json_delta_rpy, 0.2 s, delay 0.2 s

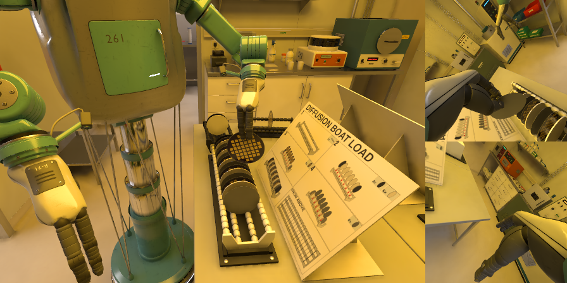R 487 -274 213, 0 0 -100, 100 0 0, 96, tips 15 -12 123, 21 106 124, 4 106 125. L 445 131 245, 11 0 -99, -64 77 -7, 0, tips 15 -41 124, 21 -52 125, 5 -53 125. Base. Camera 787 -267 517, -66 56 -50, 64 77 1

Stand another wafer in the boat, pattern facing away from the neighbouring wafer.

{"left": {"position": {"x": 18.0, "y": -18.5, "z": -29.6}, "rotation": {"roll": 0.7, "pitch": -0.8, "yaw": 4.1}}}
